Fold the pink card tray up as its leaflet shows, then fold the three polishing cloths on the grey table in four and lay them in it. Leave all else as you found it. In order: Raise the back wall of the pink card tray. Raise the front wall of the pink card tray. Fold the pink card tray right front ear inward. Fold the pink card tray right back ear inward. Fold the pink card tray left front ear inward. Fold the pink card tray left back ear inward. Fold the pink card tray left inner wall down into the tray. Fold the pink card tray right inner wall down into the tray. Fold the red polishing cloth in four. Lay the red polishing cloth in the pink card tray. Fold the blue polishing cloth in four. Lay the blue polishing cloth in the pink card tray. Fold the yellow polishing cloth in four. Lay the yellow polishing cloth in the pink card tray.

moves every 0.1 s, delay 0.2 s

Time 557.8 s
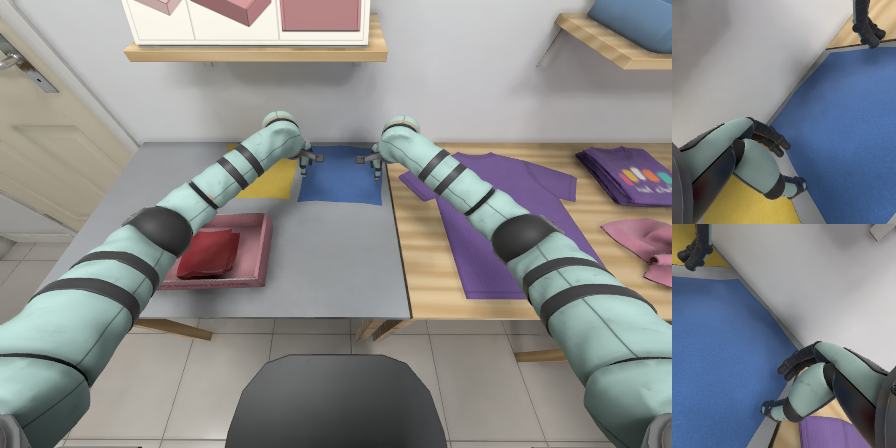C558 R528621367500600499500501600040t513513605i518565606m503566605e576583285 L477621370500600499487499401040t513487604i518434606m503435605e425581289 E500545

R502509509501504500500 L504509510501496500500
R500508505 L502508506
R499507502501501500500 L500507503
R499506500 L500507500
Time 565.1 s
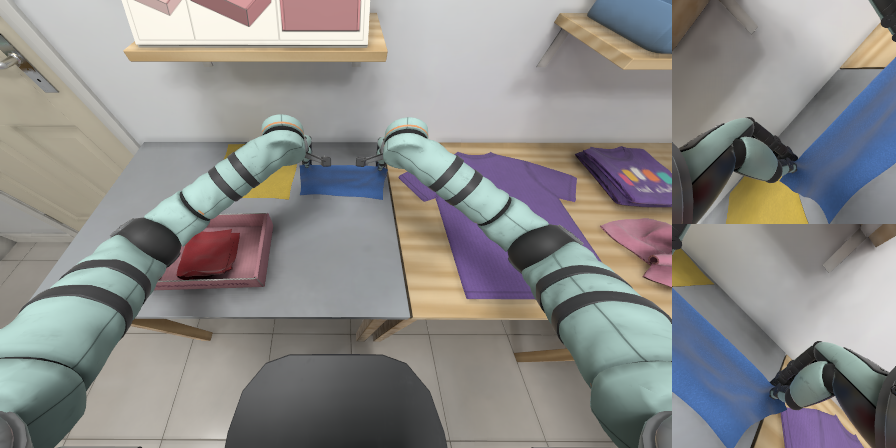C558 R528608358500599514506486599000t512532604i518541605m504540605e583585282 L479608360501599515495515401000t512465604i518458606m503460604e419585286 E500545

R499486469499499500500 L499486468
R499489469 L499489469500499501500
R499492470499499500500e507502495 L498492469499499501500e495504495
R499493470497499500500e506501496 L498494468497499500500e495504496
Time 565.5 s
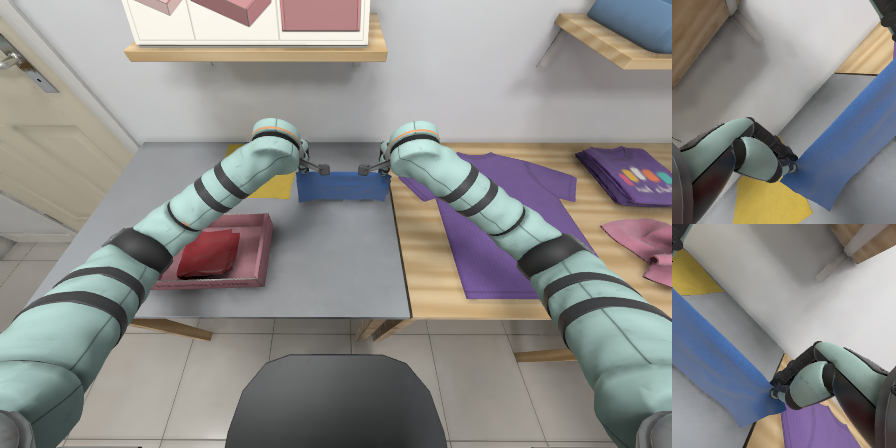C558 R528602346500599515504485599000t512532604i518541605m504540605e587587279 L478602347501599514496515401000t512465604i518458606m503460604e416588283 E500545

R499495469496499500500e503502497 L499495468496499500500
R499496468495499499500 L499496468495499501500
R499496467495499499500 L498496467495499501500
R499496468495499500500 L498496467495499500500
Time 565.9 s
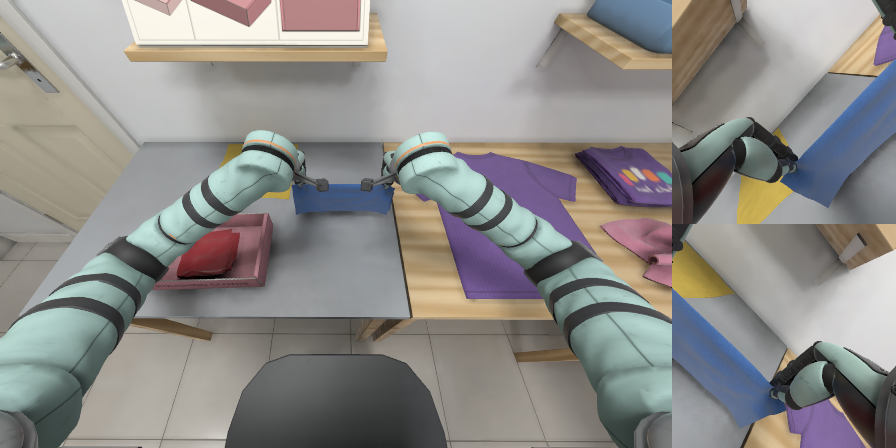C558 R527600333499599512503488599000t512532604i518541605m504540605e589589277 L477599334501599512497512401000t512465604i518458606m503460604e413590280 E500545

R499497469495499500500 L499497468495499500500
R499498471495500500500 L499497471496499501500e493490503
R499498474495500499500 L499498473496499501500e487478508
R499499476495499499500e508485504 L499499475495500500500e486474510
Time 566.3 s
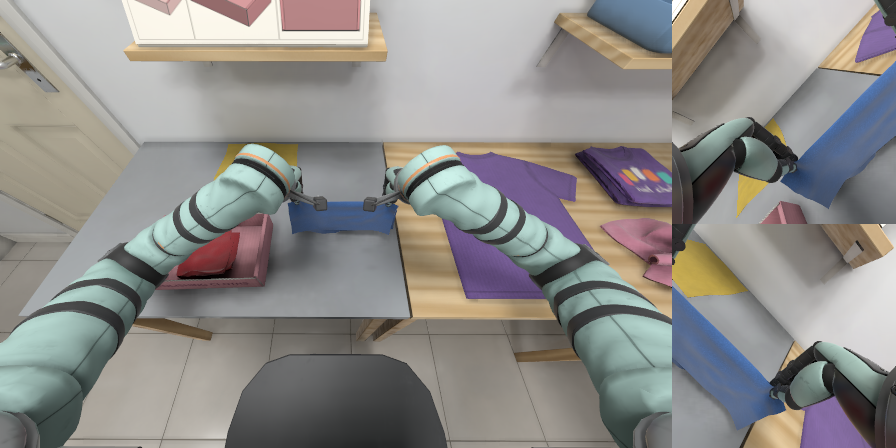C558 R526599319499600506501494600000t512532604i518541605m504540605e591588276 L477598320501600506498506400000t512465604i518458606m503460604e413592279 E500545

R499500478496499500500e511480505 L499500478495500500500e488474509
R500500482496500500500e508484504 L500500481495500500500e492478507
R501500485496500500500 L500500484496500500500e495484505
R500500488497500500500 L500500488497500500500e496487504
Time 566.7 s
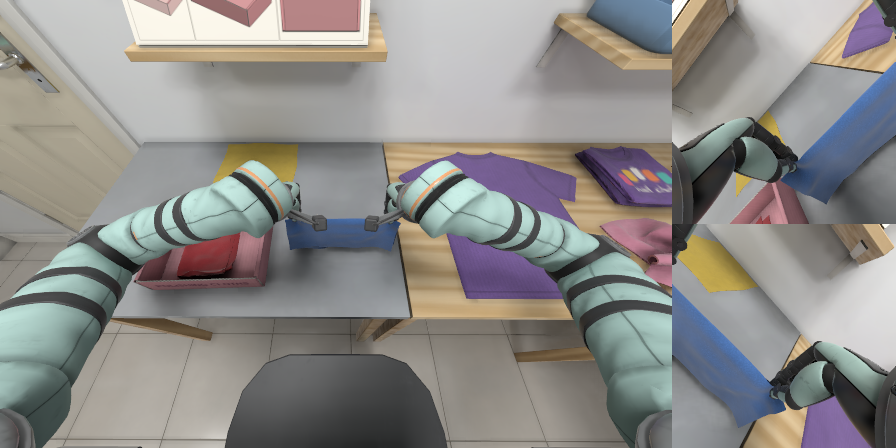C558 R526599309500600500501500600000t512532604i518541605m504540605e595582277 L477599310500600500499500400000t512464604i518458606m503460605e407582282 E500545

R500500491498500500500 L500500491497500500500e497490503
R500500494498500500500 L500499493
R500499496 L500499495
R500498497
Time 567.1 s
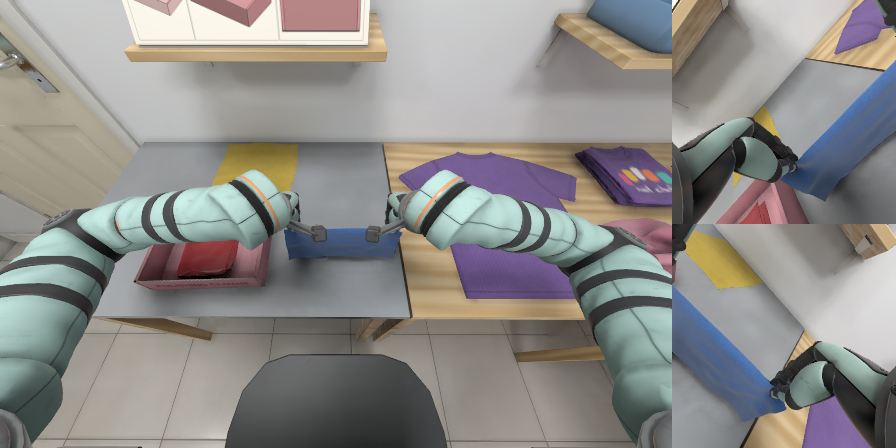C558 R526600304500600496501504600000t512532604i518541605m504540605e596579278 L477600304500600496499496400000t512464604i518458606m503460605e405576284 E500545

hold
hold
hold
hold
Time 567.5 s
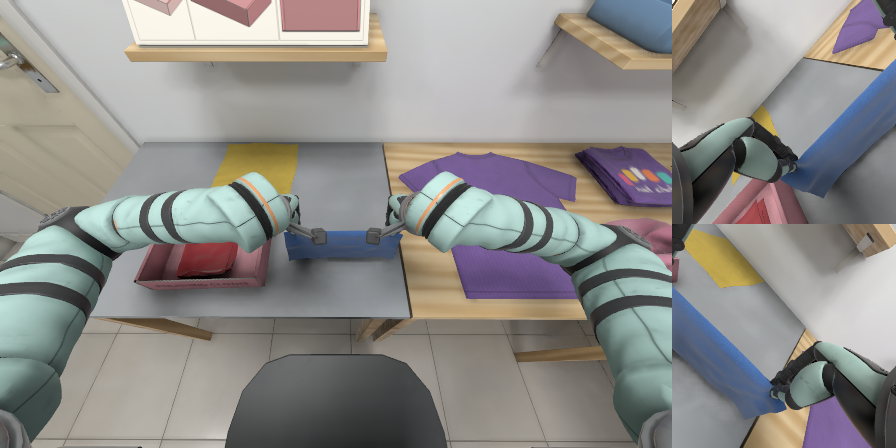C558 R526600303499600495501505600000t512532604i518541605m504540605e597579278 L477600303500600495499495400000t512464604i518458606m503460605e404575285 E500545

hold
hold
R500500499 L499499500
R500501500 L499501501
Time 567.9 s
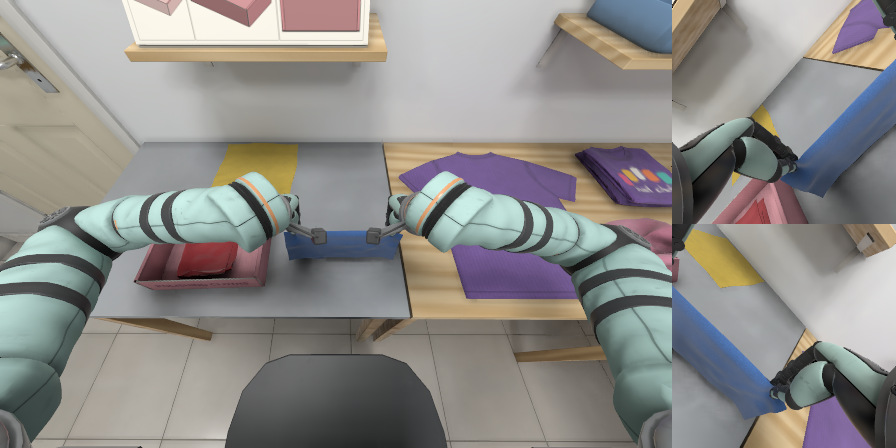C558 R526600303499600495501505600000t512532604i518541605m504540605e597579278 L477600303500600495499495400000t512464604i518458606m503460605e404575285 E500545

R499502502 L500503502499500501500
R500503504499500500500 L500504504
R500506507 L500505506
R500508508499500500500 L500507508499500500500
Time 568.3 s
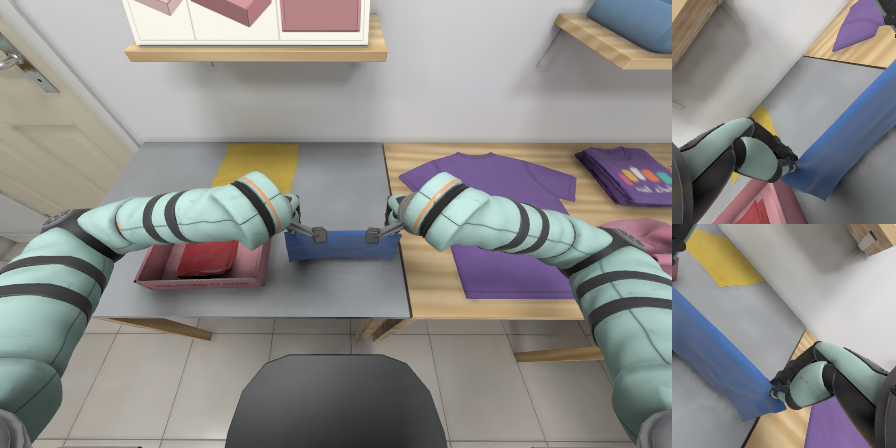C558 R526601304499600495501505600000t512532604i518541605m504540605e596580278 L477601304499600494499494400000t512464604i518458606m503460605e405576284 E500545

R500509509 L500509510
R500509511499500500500 L499510511499500500500
R500510512e494516494 L499510511
R500510513499500500500e493515494 L500510512499500500500e505517493
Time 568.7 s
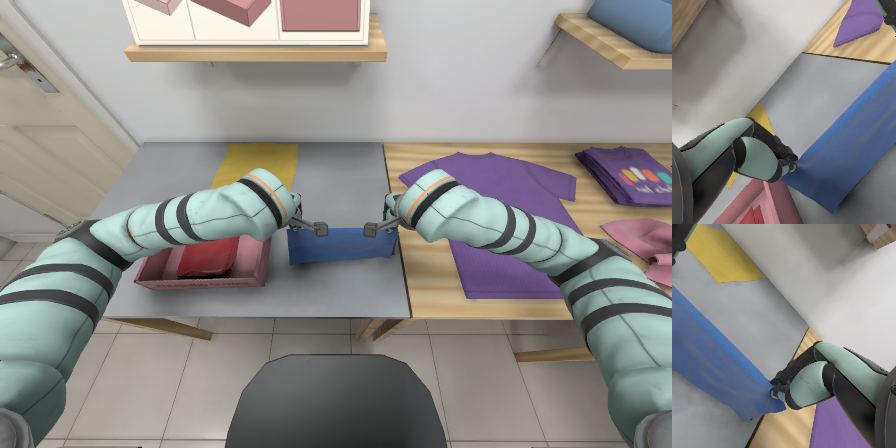C558 R526605308499600493501507600000t512532604i518541605m504540605e595585275 L477605309499600493499493400000t512464604i518458606m503460605e405581282 E500545

R500510513499500500500e494512495 L500510513499500500500
R500510513499500500500e494509496 L500510514499500500500
R500510513499500500500e495508497 L499510514499500500500
R500509514499500500500e495507498 L499510513499500500500
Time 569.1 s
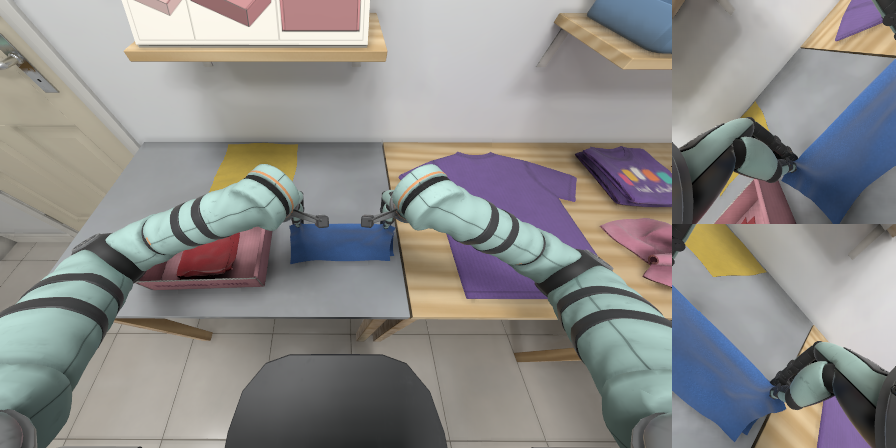C558 R526610314499600491501509600000t512532604i518541605m504540605e593590273 L477610314499600491499491400000t512464604i518458606m503459605e407587280 E500545

R500510514499500500500 L500510513499500500500
R501510513499500500500 L500510514499500500500
R501510513499500500500 L499510514499500500500
R500510513499499500500 L499510513499500500500
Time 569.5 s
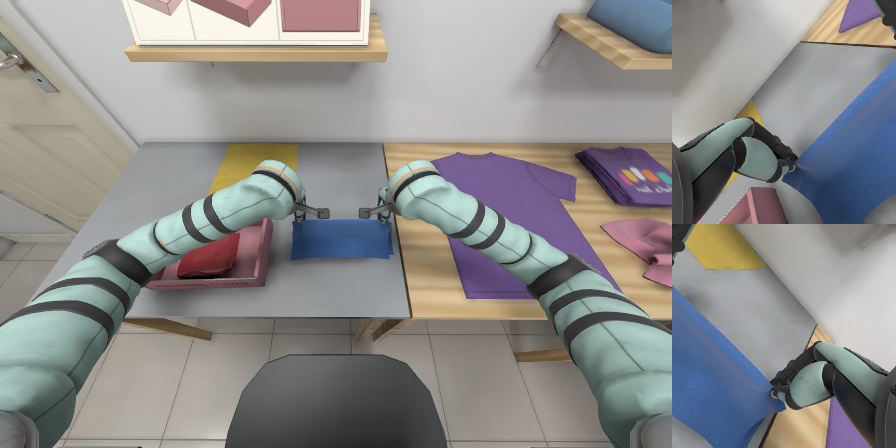C558 R526615320499599488501512599000t512532604i518541605m504540605e591593273 L477615321499599488499488401000t512464604i518458606m503459605e409590279 E500545

R500510513499499500500 L499510513499500500500
R500509513499500500500 L500509513
R500508513 L500508513
R500508513 L500508513
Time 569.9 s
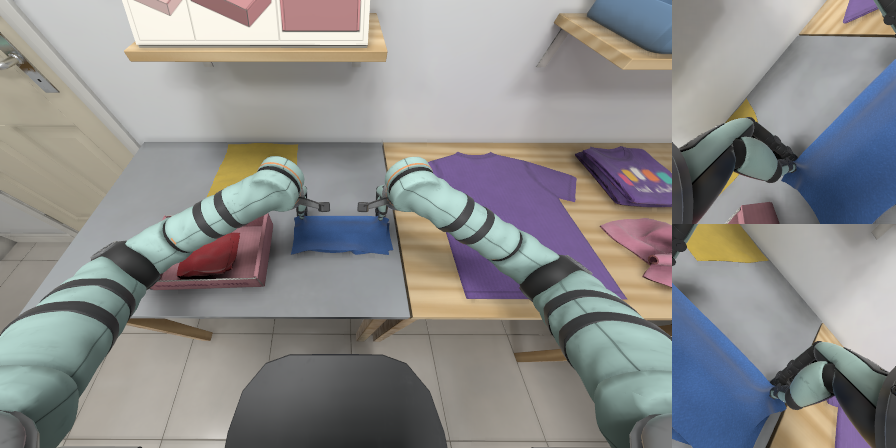C558 R526620326499599486501514599000t512532604i518541605m504540605e589594273 L477620327499599486499486401000t511464604i518458606m503459605e410591279 E500545

R500508513 L499508513
R501507512 L499507513
R501506512 L500506512
R500505512 L500505511
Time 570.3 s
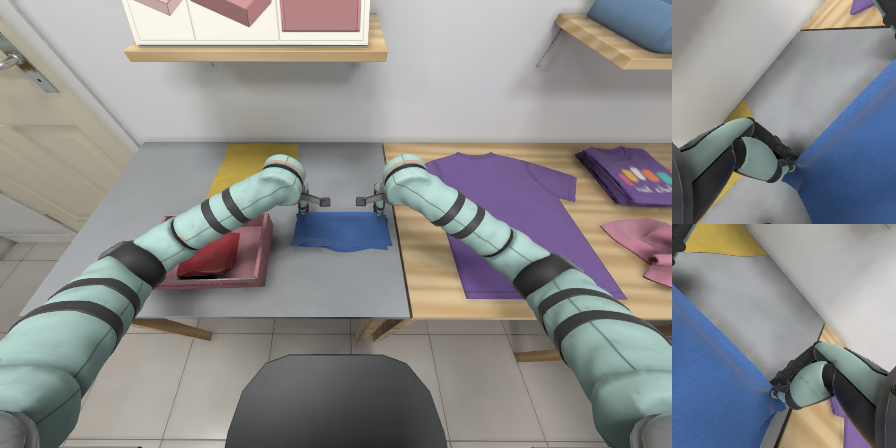C558 R526624333499599486501514599000t512532604i518541605m504540605e586595274 L477624333499599486499486401000t511464604i518458606m503459605e413592279 E500545

R500504511 L499504511
R500503510 L499503511
R501502509 L500502509
R501502508 L500501508
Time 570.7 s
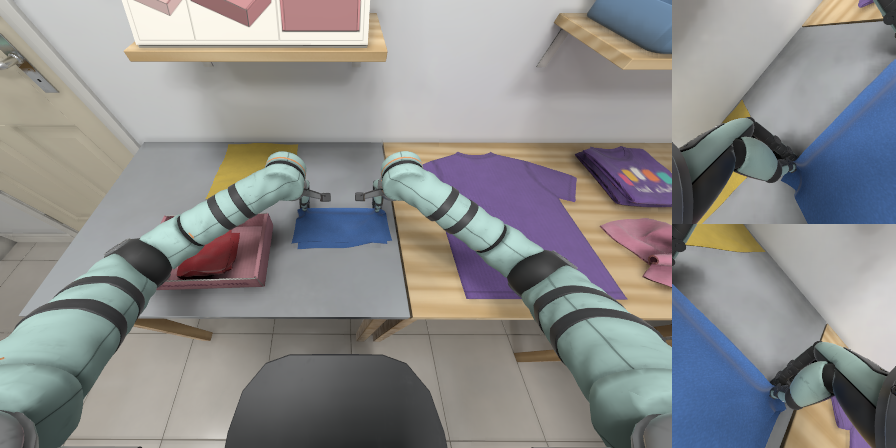C558 R526626337499599486501514599000t512532604i518541605m504540605e584594275 L477626338499599486499486401000t511464604i518458606m503459605e414591280 E500545

R500501507 L499500507
R500500505 L499500505500500500500
R500499503 L499499503
L500499502
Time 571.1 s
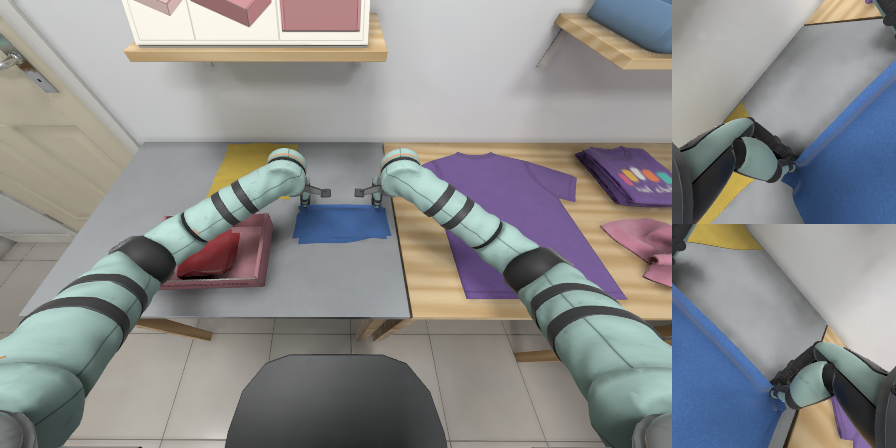C558 R526628341499599486501514599000t512532604i518541605m504540605e583594276 L477628342499599486499486401000t511464604i518458606m503459605e416591281 E500545

R501499500
hold
hold
Rt507540474i496472481 Lt508462474
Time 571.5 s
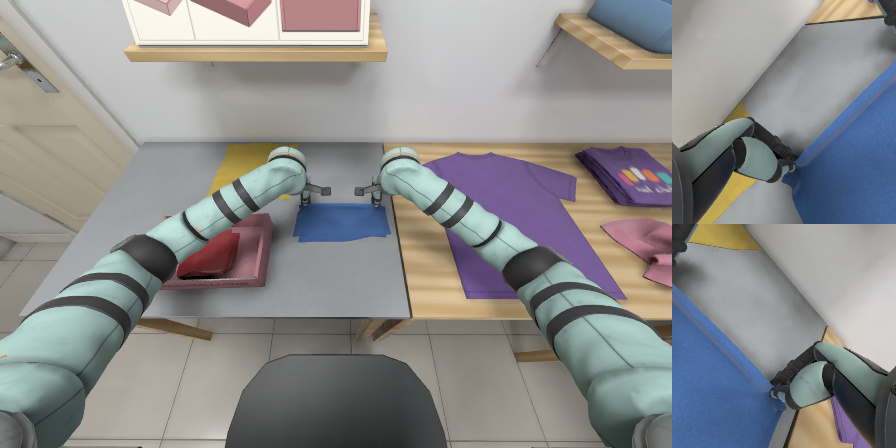C558 R526628342499599486501514599000t512532604i518541605m504540605e583593277 L477628343499599486499486401000t511464604i518458606m503459605e417591281 E500545

Rt504529485i497483490m500495496 Lt505474485i497518490m501505496
R500499500t501503498i499506499m500512500 Lt502500498i499496499m500488500
Rt500482501i500522500m500523500 Lt501521501i500477501m500481501
R500498500501500500500t500478501i499522500m501522500 L499498500501500500500t501525501i499478500m500478500
R500498500t500479501i499520500m501516500 L500498501t501522501i499481499m500484500
R500498500t500491500i500508500m500506500 L500498501t500510500i499493499m500492500
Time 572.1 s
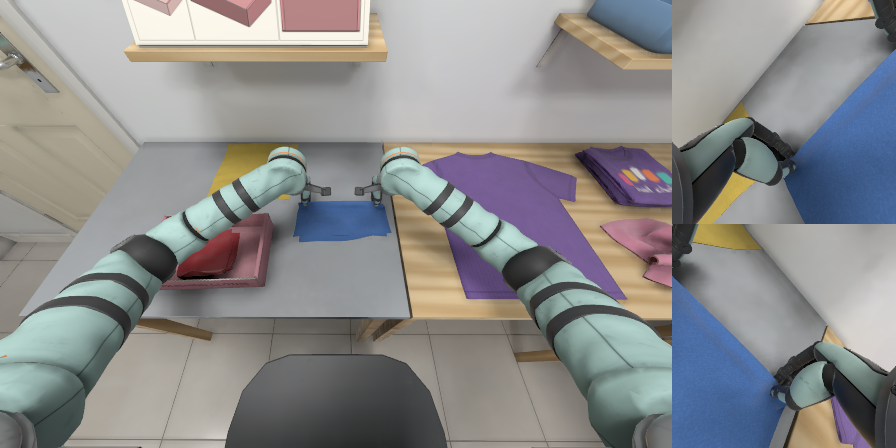C558 R526628342499599486501514599006t512532603i518549605m503551605e582593277 L477628343499599486499486401005t512467603i518451606m503449605e417591281 E500545

R500499501501500500500t500498500i500502500 L500498501501500500500t500502500i500498499m500498500
R499498503i500499500 L500498502i500501500
R499498503502500500500i500499500 L500499503502500500500
R500498504 L500498504
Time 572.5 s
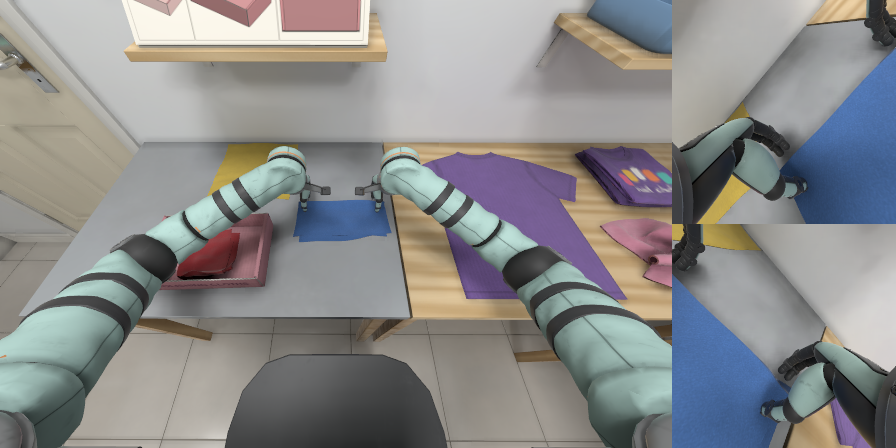C558 R526628343499599488501512599041t512513605i518566605m503566605e582593277 L477628344499599487499487401041t513488604i517434605m503434605e417590281 E500545

R501498504502500500500 L500497504502500500500
R500496504502500500500 L500496504
R500495503502500500500 L500496504503500500500
R500492503503500500500 L500492503503500500500
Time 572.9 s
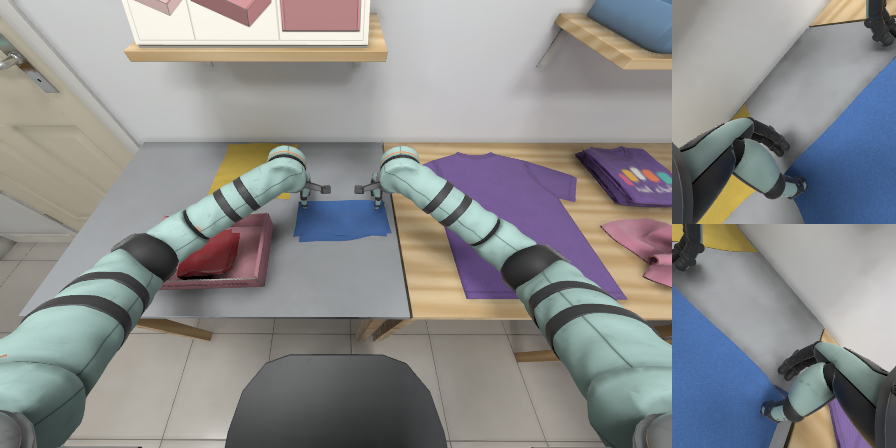C558 R526628345499599490501510599040t512513605i518566605m503566605e582593277 L477627346499599490500490401040t513487604i517435605m503434605e417590282 E500545

R500488502503499500500 L500488501503501500500
R500487500503496500500 L500487500503505499500
R500487497502491500500 L501487499502509499500
R499487493502487500500 L501487497502513500500
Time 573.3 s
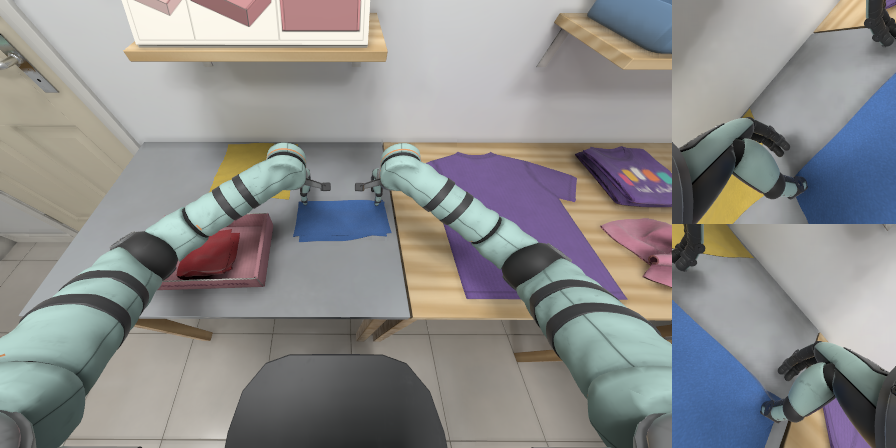C558 R526625347499600493500507600040t512513605i518566605m503566605e582592277 L477625347499600494499494400040t513487604i517435605m503434605e417589282 E500545

R499487491502485500500 L502487495502515500500
R499487488502484501500 L502487494501516500500
R499487486501484501500 L503487493501516499500
R499489485501484501500 L503489493501516499500
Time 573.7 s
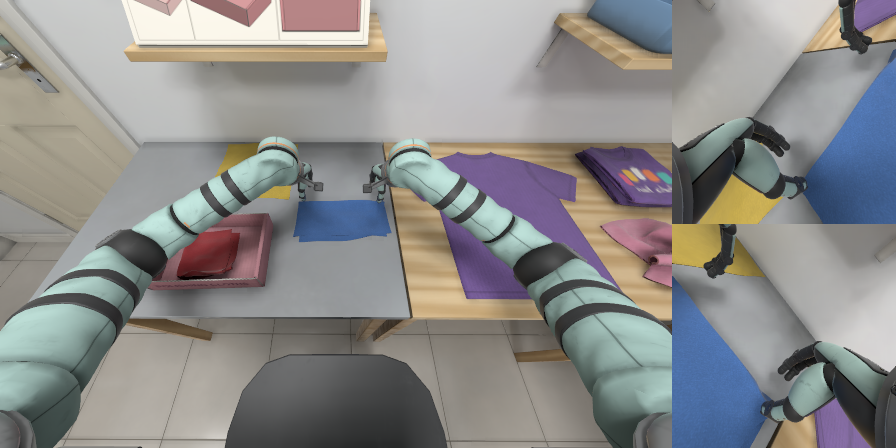C558 R526620345501600497483503598040t512513605i518566605m503566605e587590277 L477620347499600497481497402040t513487604i517435605m503434605e413587282 E500545

R498491484501483501500 L503491494501517499500
R497493485501483500500 L503493494501517499500
R497495487501484500500 L504495494501516500500
R497496488500484500500 L504496495501516500500
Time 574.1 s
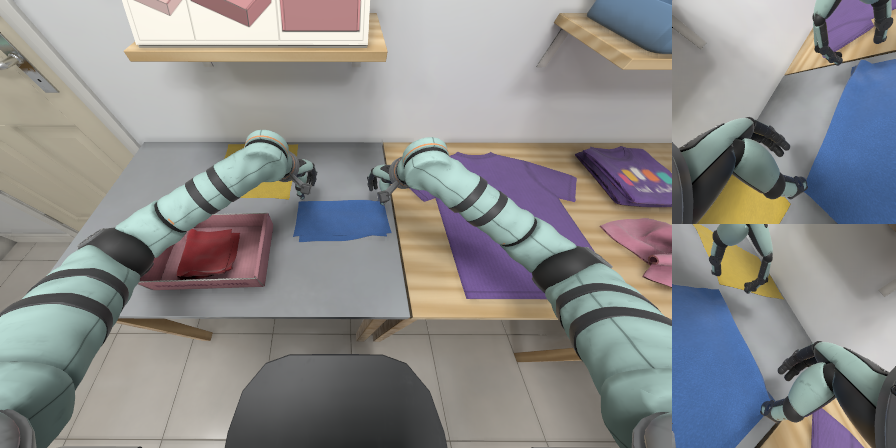C558 R525616339500600499458500591040t512513605i518566605m503566605e593589274 L479615345499600499457499410040t513487604i517435605m504434605e409585282 E500545

R497496488500484500500 L504496496500516499500
R497497488500484501500 L504497496499516499500
R497497487499484500500 L504497495500516500500
R496497487499483500500 L504497495500516500500
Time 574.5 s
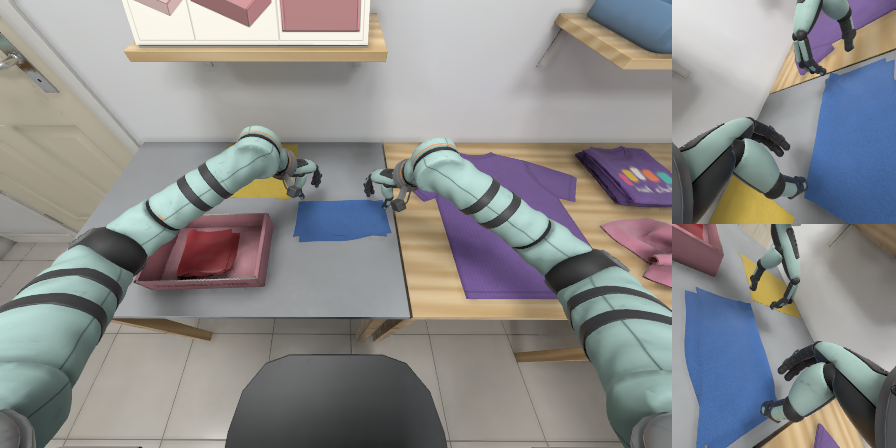C558 R524614334500600501437500578040t512513605i518566605m503566605e596588273 L481614343500600500436500423040t513487604i517435605m504434605e407584281 E500545

R495497488500484500500 L504497496500516500500
R495498489500486500500 L504497496500515500500
R496498490500487500500 L504498497500513500500
R497498492500489500500 L504498497500510500500
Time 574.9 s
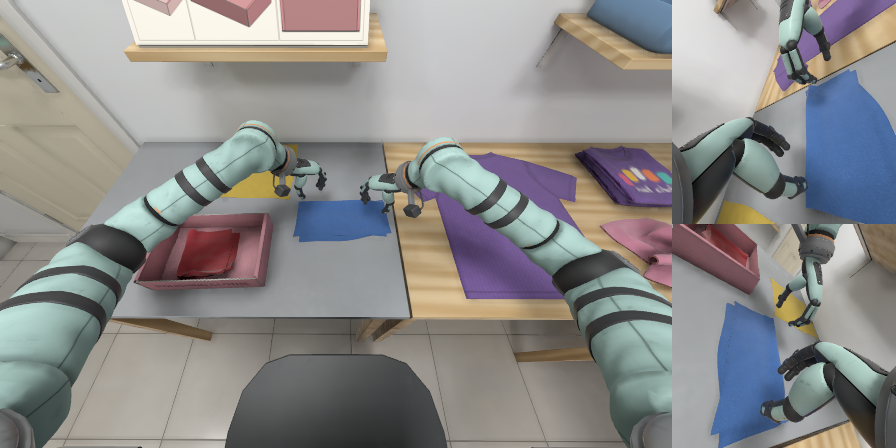C558 R522614329500600500420500560040t512513605i518566605m503566605e598587272 L482614341500600500419500441040t513487604i517435605m504434605e408583282 E500545

R497498493499492500500 L503498497500508500500
R498498495499495500500 L502499498500506500500
R499499497500497500500 L501499498500503500500
R499499498
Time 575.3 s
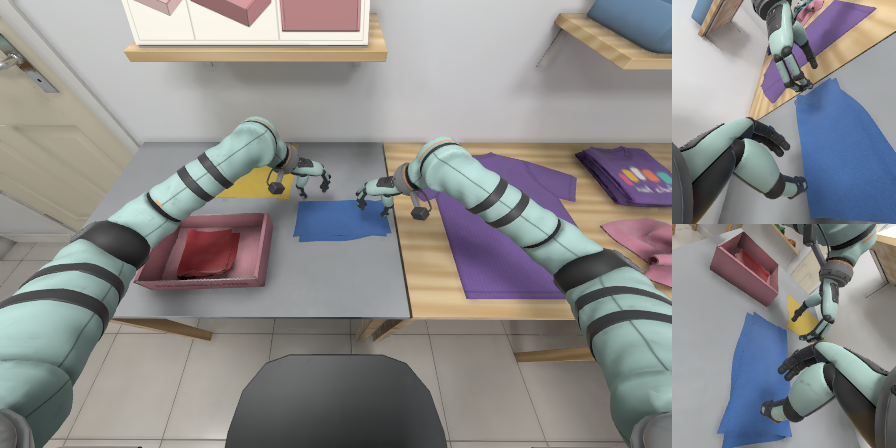C558 R521613325500600500411500546040t512513605i518566605m503566605e598586272 L484613340500600500410500456040t513487604i517435605m504434605e409582283 E500545

hold
hold
R497500498500498500500 L503500499500502500500
R493502498500496500500 L507502500500504500500
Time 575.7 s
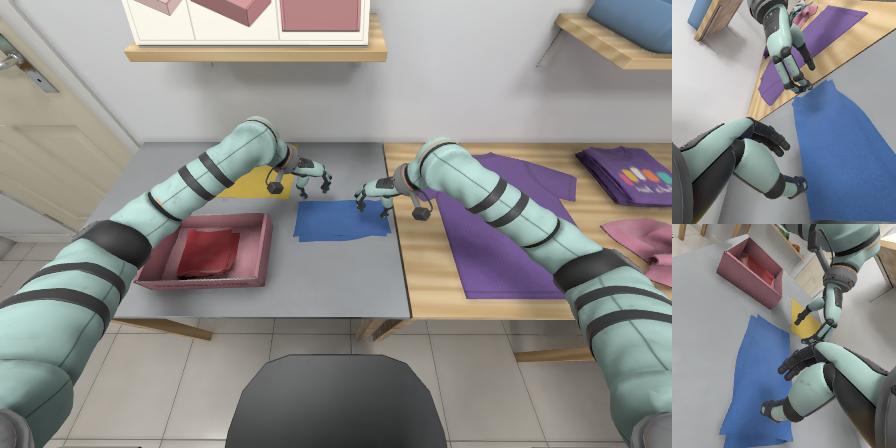C558 R520614325500600500410500543040t512513605i518566605m503566605e598586272 L484614340500600500409500458040t513487604i517435605m504434605e409582283 E500545

R487505497500493500500 L513504500500506500500
R482508497500489500500 L519507500500508500500
R481510497500487500500 L521509500500510500500
R481510496500487501500 L520510500500511500500
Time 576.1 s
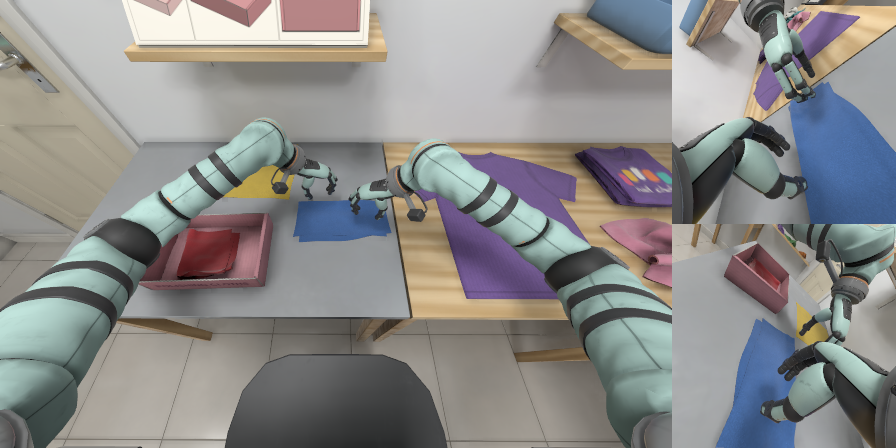C558 R516616324500600500407500536040t512513605i518566605m503566605e595587273 L489616340500600500406500465040t513487604i517435605m504434605e413583285 E500545

R483510496500487501500 L518509500500511500500
R485509497501487500500 L515509500501510500500
R488509498501489500500 L512509499501509500500
R490509499500491500500 L510509499500507500500
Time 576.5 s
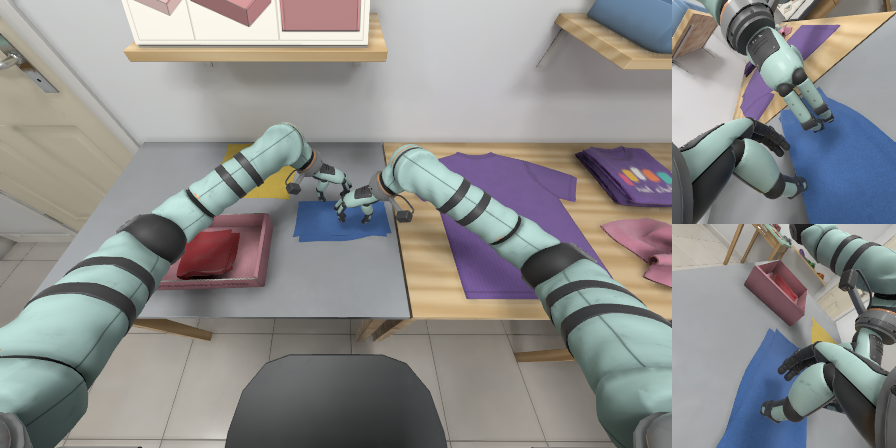C558 R508621323499600500401500516040t512513605i518566605m503566605e588590276 L497620341499600500402499481040t513487604i517435605m504434605e422584287 E500545

R492508499500493500500 L508509499500505500500
R493508499501494500500 L507509499500504499500
R496507499501496500500 L504507498500503499500
R498506499500497500500 L501506499501502500500
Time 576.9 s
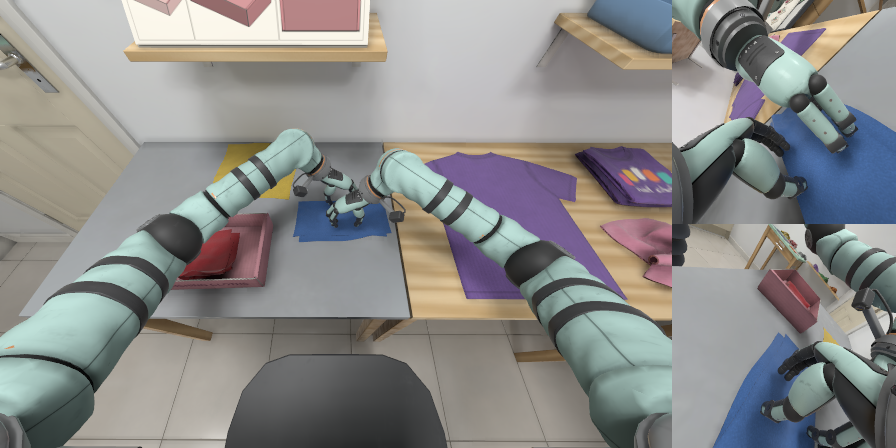C558 R504625323500600500400500503040t512513605i518566605m503566605e583591278 L501625341499600500400499491040t513487604i517435605m504434605e428585288 E500545

R500505499 L500505499
R500504498 L500504499
R500503499 L500503499
R500502499 L499502498
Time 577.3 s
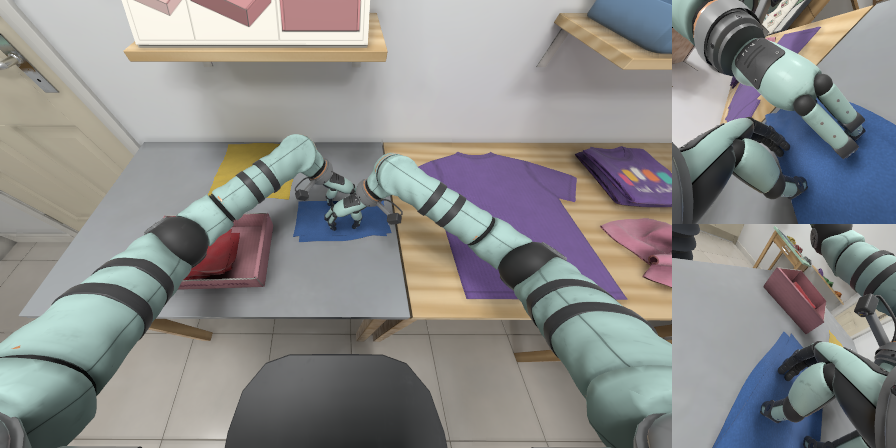C558 R504629323499600500400499499040t512513605i518566605m503566605e581593278 L502629341500600500400500494040t513487604i517435605m504434605e431586287 E500545

L499502498
R500501500
R500501500
Rt501500500
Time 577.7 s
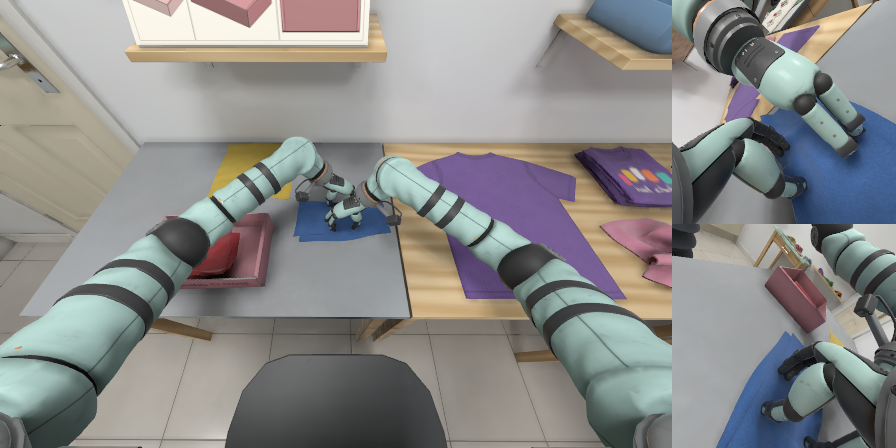C558 R503630323499600500400499499040t512513605i518566605m503566605e581593278 L502630341500600501400500494039t513487604i517435605m503435605e431587287 E500545

Lm500499501
Li501500500
Rt500503500i500497500m500498500 Lt500498500i501503500m500502500
Rt500505500i500495500m500495500 Lt500495500i500505500m500505500
hold
Rt500505500i500495500m500495500 Li500505500m500504500
Rt500505500i500495500m500495500 Lt500496500i500505500m500504500
Rt500505500i500495500 Lt500496500m500504500
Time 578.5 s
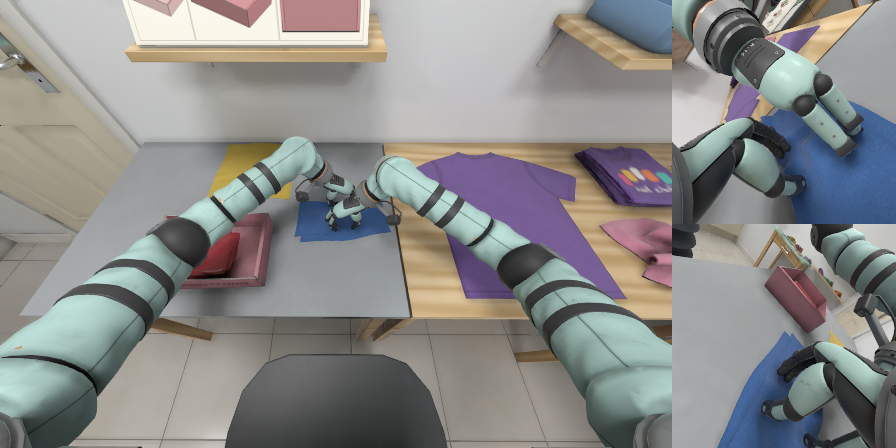C558 R503630323499600500400499499034t512515605i518562605m503562605e580593278 L502630341500600501400500494033t513484604i518438605m504439605e431587287 E500545

Rt500505500i500495500m500495500 Lt500496500i500505500m500504500
Rt500505500i500495500m500495500 Lt500496500i500505500m500504500
Rt501506500i500495500m500495500 Lt500495500i500505500m500504500
Rt501506500i500495500m500495500 Lt500495500i500505500m500504500
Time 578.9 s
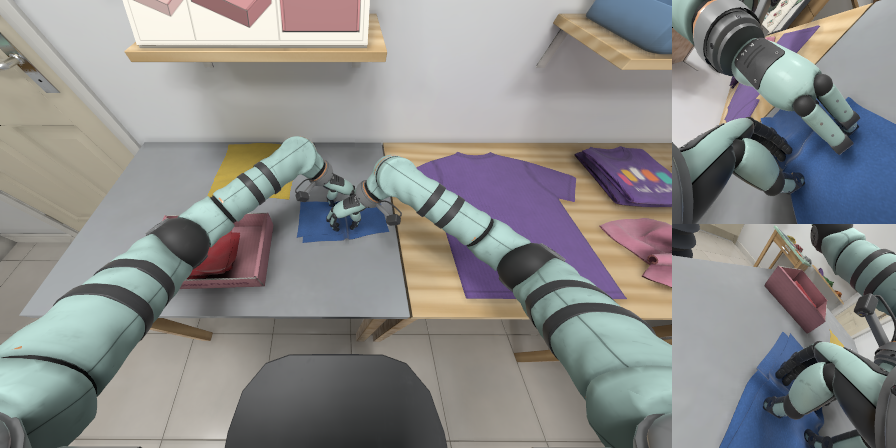C558 R503630323500600500400500499026t512519605i518557605m503557605e581593278 L502630341500600500400500494026t513481604i518442605m504443605e431587288 E500545

Rt501506500i500495500m500495500 Lt500495500i500505500m500504500
Rt500506500i500494500m500495500 Lt500495500i500506500m500504500
Rt500506500i500494500m500495500 Lt500495500i500506500m500504500
Rt500507500i500494500m500495500 Lt500494499i500507499m500504500
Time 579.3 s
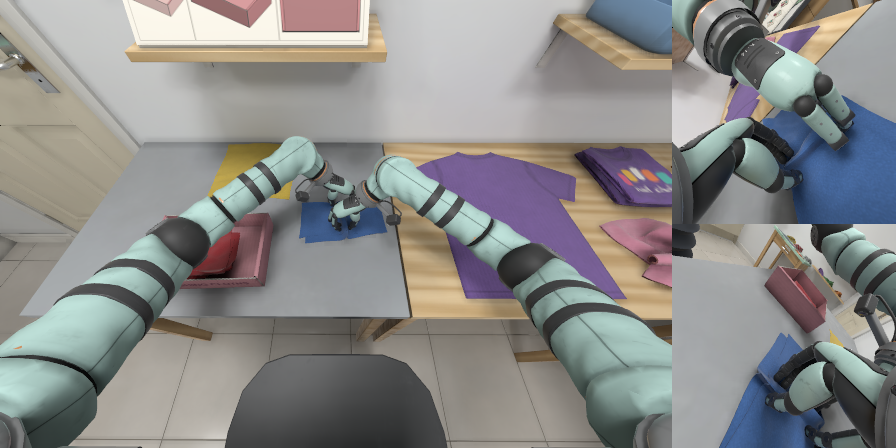C558 R503629323500600500400500499014t513524605i518551606m503551605e580593278 L502629341500600500400500494017t512477605i518447606m504448605e431587288 E500545

Rt500507500i500494500m500494500 L499502500t500494500i500508499m500505500
Rt501508499i500493498m500494499 Lt500494500i500508499m500505500
Rt501503499i500492498m500493499 Lt500495500i500507499m500505500
Rt501506499i500495499m501496499 Lt500497500i500507499m500505500
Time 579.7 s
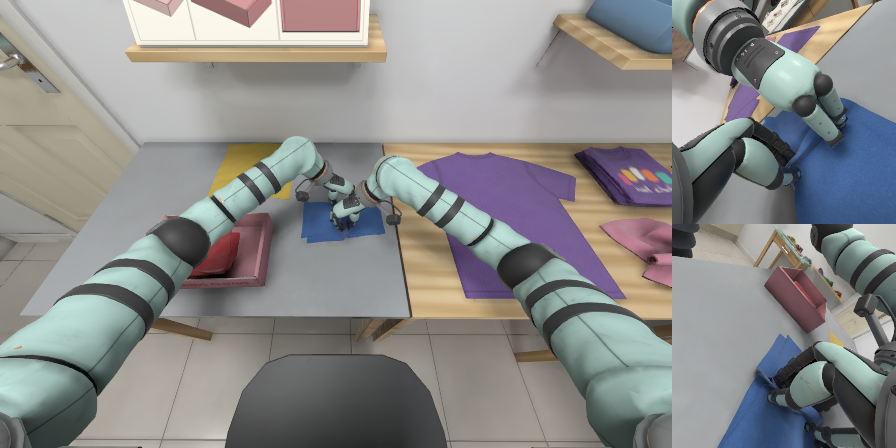C558 R503629323499600500400499499005t512528606i518546606m503546606e580593278 L502629341500600500400500494007t513472605i518452606m504453605e431587288 E500545

Rt503523491i498487494m501493496 Lt500499499i500506498m500506499
Rt506538481i496477488m501489493 Lt500496499i499503499m500501499
Rt508547469i495471481m501484490 Lt502478493i498512495m500506497
Lt504463482i497521488m501511493
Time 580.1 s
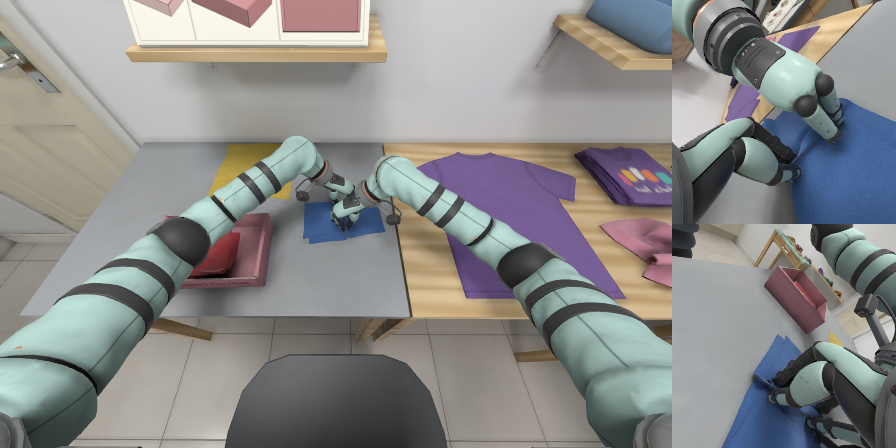C558 R503629323499600500400499499001t511528606i519542605m503543606e581593278 L502629341500600500400500494002t513472605i519458605m503456606e431587288 E500545

Lt507455471i496528481m501515491
Rm500484490 Li496529481
hold
hold
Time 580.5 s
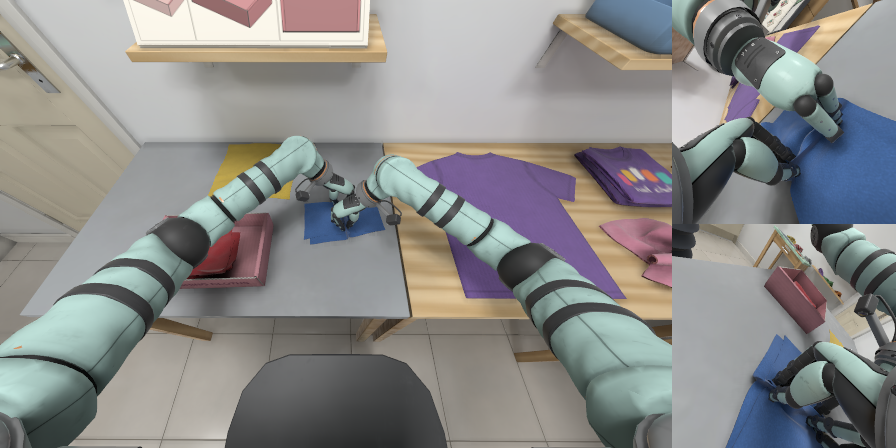C558 R503629323499600500400499499000t511530605i518541605m504543606e581593278 L502629341500600501400500494000t513470605i518458605m503458605e431587288 E500545

hold
hold
hold
Lm501514491
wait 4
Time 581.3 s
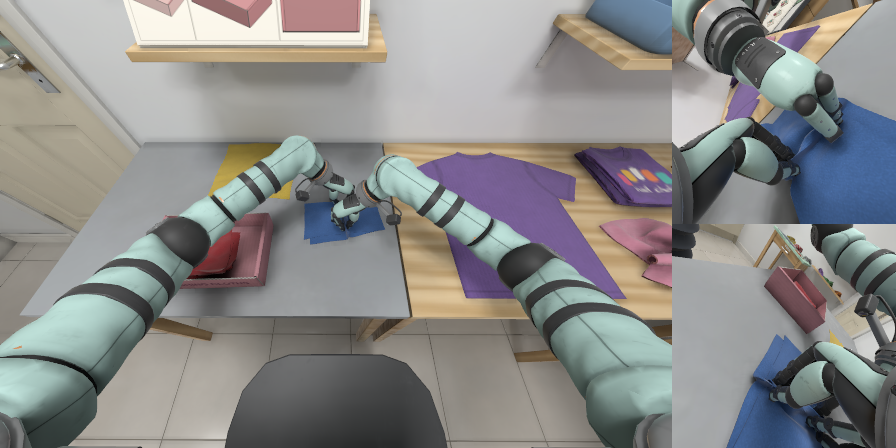C558 R503629323499600500400499499000t511530605i518541605m504543606e581593278 L502629341500600500400500494000t513469605i518458606m503458605e431587288 E500545

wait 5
R501501500 L500502499
R501500500 L500500499
R500498499 L500498499
R500495499 L500495499
R500491499 L500492499
R500488498 L499488499
